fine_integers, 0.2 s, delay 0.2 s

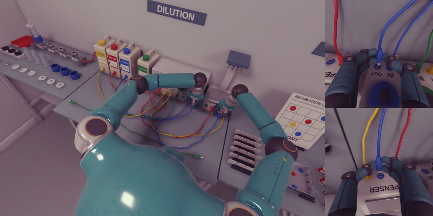R 609 -97 69, 13 11 -98, -15 98 9, 8, tips 0 -13 144, 12 13 146, -12 12 146. L 589 62 70, 20 -2 -98, -15 99 -6, 8, tips 0 14 145, 12 -12 146, -12 -11 146. Base. Camera -85 -55 784, 58 28 -76, 52 -85 8
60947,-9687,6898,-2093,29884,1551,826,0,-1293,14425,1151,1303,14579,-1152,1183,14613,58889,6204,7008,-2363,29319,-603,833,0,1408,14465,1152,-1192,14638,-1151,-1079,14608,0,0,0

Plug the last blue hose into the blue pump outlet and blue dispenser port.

62479,-9438,5746,-2059,29865,1521,0,0,1612,12721,1151,-1091,13393,-1151,-1307,13329,60523,5800,5658,-2391,29256,-653,0,0,-768,13413,1152,757,13688,-1151,587,13844,0,1,0
